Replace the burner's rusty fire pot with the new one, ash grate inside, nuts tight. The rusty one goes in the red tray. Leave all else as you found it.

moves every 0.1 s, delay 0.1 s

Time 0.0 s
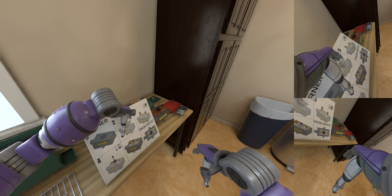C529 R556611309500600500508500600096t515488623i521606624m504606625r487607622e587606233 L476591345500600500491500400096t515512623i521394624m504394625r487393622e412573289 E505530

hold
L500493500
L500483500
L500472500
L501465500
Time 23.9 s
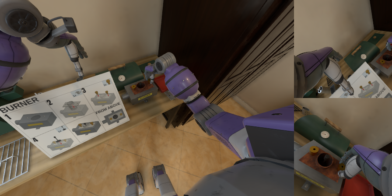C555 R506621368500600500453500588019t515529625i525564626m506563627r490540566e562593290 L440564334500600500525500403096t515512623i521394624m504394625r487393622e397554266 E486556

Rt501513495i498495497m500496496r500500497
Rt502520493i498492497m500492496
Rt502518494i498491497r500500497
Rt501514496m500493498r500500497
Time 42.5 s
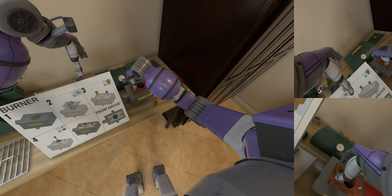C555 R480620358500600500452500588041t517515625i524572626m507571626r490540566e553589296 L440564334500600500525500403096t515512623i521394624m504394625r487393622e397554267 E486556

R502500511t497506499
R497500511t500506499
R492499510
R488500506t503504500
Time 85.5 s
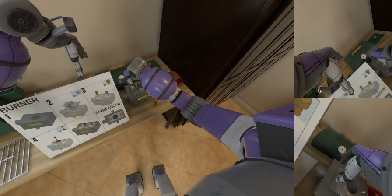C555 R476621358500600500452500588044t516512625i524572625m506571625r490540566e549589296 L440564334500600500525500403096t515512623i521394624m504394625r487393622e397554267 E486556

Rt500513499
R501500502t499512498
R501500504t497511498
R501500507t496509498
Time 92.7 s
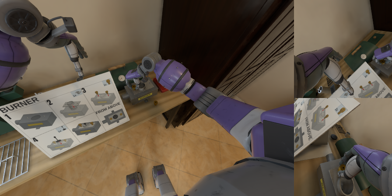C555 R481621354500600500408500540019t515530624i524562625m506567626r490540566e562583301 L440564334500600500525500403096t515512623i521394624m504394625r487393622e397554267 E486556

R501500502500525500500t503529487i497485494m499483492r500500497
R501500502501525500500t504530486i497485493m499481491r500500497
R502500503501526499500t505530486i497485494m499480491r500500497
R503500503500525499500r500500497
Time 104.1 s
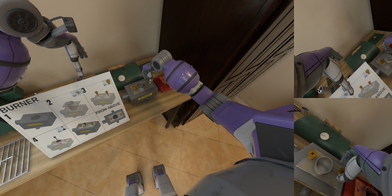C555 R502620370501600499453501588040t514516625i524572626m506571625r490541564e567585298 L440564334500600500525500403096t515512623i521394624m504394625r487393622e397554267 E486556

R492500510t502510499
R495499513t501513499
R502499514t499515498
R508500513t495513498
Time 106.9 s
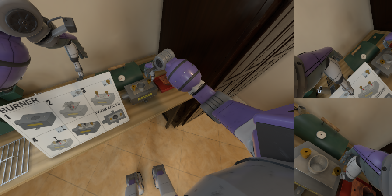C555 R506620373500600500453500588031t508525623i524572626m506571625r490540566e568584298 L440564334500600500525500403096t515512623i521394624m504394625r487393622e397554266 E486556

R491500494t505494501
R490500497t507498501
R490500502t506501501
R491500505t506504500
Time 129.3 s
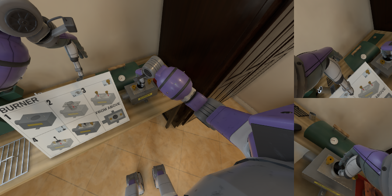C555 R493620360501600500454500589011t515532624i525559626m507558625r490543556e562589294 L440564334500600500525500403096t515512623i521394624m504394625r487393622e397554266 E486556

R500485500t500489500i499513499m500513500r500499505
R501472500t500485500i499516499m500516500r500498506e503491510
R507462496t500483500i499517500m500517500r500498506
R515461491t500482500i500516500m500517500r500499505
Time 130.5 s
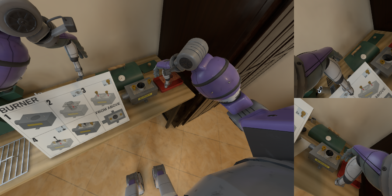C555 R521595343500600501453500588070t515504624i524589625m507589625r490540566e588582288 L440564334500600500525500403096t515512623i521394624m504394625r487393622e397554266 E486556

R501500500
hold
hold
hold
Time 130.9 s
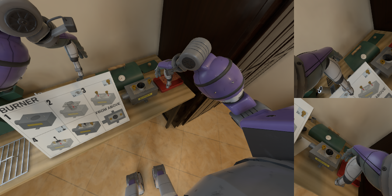C555 R522595343500600500453500588070t515504624i524589625m507589625r490540566e590582287 L440564334500600500525500403096t515512623i521394624m504394625r487393622e397554266 E486556

hold
hold
hold
hold
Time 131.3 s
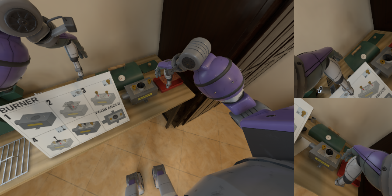C555 R522595343501600500453500588070t515504624i524589625m507589625r490540566e590582287 L440564334500600500525500403096t515512623i521394624m504394625r487393622e397554266 E486556

hold
hold
hold
hold
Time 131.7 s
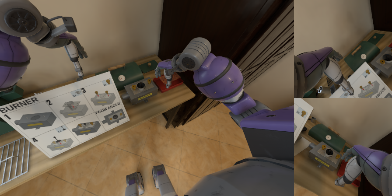C555 R522595343501600500453500588070t515504624i524589625m507589625r490540566e590582287 L440564334500600500525500403096t515512623i521394624m504394625r487393622e397554266 E486556

done
